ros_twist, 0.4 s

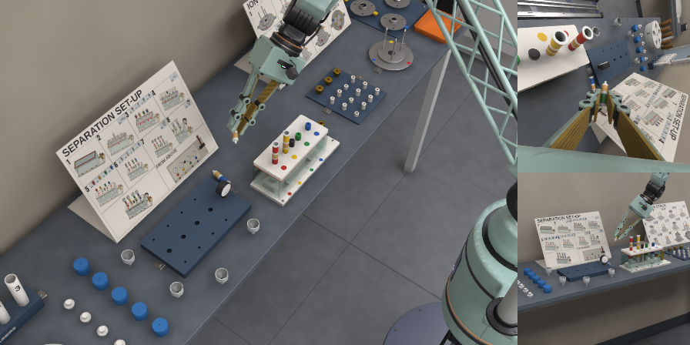R 799 112 167, 13 65 -75, 47 62 63, 15. Camera 30 1064 1492, 37 -50 -78, -80 -60 1

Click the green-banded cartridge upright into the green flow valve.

twist: {linear: {x: -0.041, y: -0.038, z: 0.055}, angular: {x: 0.05, y: -0.71, z: 0.94}}
gripper: {position: 0.000}
